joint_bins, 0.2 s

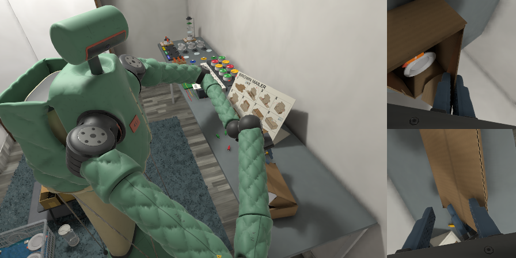R joints 68 37 -75 125 54 -94 -17, 667 -44 216, 37 6 -93, -92 -14 -38, 52. L joints 56 47 -83 123 13 -38 -4, 701 11 126, 63 -63 -46, 64 9 76, 6. Torso joints 733. Base. Camera 425 -737 989, -5 76 -65, 100 2 -5

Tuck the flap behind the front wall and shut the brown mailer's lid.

124 128 124 130 123 129 130 121 128 128 128 128 128 128 128 0 128 128 128 128
